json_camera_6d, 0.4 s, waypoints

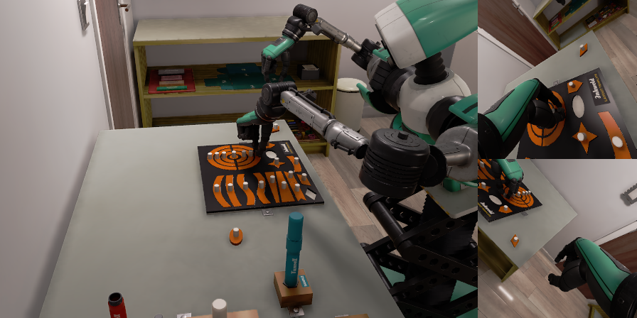R 116 -253 1361, 0 88 48, -92 19 -35, 15, tips 15 25 124, 15 68 125, 6 44 74, -9 40 65, -21 39 59. L 49 -26 1128, -4 88 48, 45 44 -77, 2, tips 15 -33 125, 16 -57 126, 7 -44 65, -10 -42 58, -22 -41 53. Base. Camera 550, 0 -88 -48
{"right": {"position": [0.116, -0.253, 1.361], "rotation": [0.402, 0.443, -0.802, -0.916, 0.192, -0.353], "gripper": 0.015, "thumb": [0.015, 0.025, 0.124], "index": [0.015, 0.068, 0.125], "middle": [0.006, 0.044, 0.074], "ring": [-0.009, 0.040, 0.065], "little": [-0.021, 0.039, 0.059]}, "left": {"position": [0.049, -0.026, 1.128], "rotation": [0.892, -0.185, 0.413, 0.451, 0.445, -0.774], "gripper": 0.002, "thumb": [0.015, -0.033, 0.125], "index": [0.016, -0.057, 0.126], "middle": [0.007, -0.044, 0.065], "ring": [-0.010, -0.042, 0.058], "little": [-0.022, -0.041, 0.053]}, "base": [0.000, 0.000, 0.000]}

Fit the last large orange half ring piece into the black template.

{"right": {"position": [0.116, -0.253, 1.361], "rotation": [0.405, 0.440, -0.802, -0.914, 0.192, -0.356], "gripper": 0.016, "thumb": [0.015, 0.026, 0.124], "index": [0.015, 0.069, 0.126], "middle": [0.006, 0.044, 0.074], "ring": [-0.010, 0.039, 0.065], "little": [-0.021, 0.039, 0.059]}, "left": {"position": [0.049, -0.026, 1.128], "rotation": [0.892, -0.184, 0.414, 0.451, 0.445, -0.774], "gripper": 0.012, "thumb": [0.015, -0.026, 0.125], "index": [0.015, -0.066, 0.126], "middle": [0.007, -0.044, 0.067], "ring": [-0.010, -0.041, 0.060], "little": [-0.022, -0.040, 0.053]}, "base": [0.000, 0.000, 0.000]}
